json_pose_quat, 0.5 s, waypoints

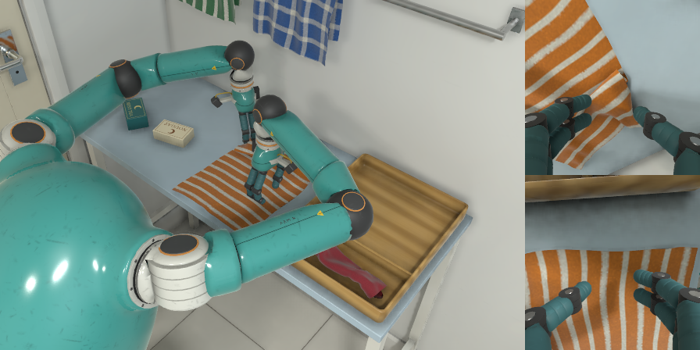R 494 -89 51, -2 0 -100, -100 1 2, 46, tips 0 -32 146, 12 31 147, -12 31 147. L 613 86 77, 8 -1 -100, 57 82 4, 46, tips 0 32 146, 12 -31 147, -12 -31 147. Base. Camera -224 -683 966, 56 47 -68, 65 -76 1
{"right": {"position": [0.494, -0.089, 0.051], "rotation": [0.006, 0.703, -0.711, -0.006], "gripper": 0.046, "thumb": [0.000, -0.032, 0.146], "index": [0.012, 0.031, 0.147], "middle": [-0.012, 0.031, 0.147]}, "left": {"position": [0.613, 0.086, 0.077], "rotation": [0.038, 0.301, 0.953, 0.008], "gripper": 0.046, "thumb": [0.000, 0.032, 0.146], "index": [0.012, -0.031, 0.147], "middle": [-0.012, -0.031, 0.147]}, "base": [0.000, 0.000, 0.000]}

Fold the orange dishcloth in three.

{"right": {"position": [0.494, -0.087, 0.038], "thumb": [0.000, -0.033, 0.146]}, "left": {"position": [0.543, 0.089, 0.068], "rotation": [0.012, 0.552, 0.834, 0.004], "index": [0.012, -0.030, 0.147]}}
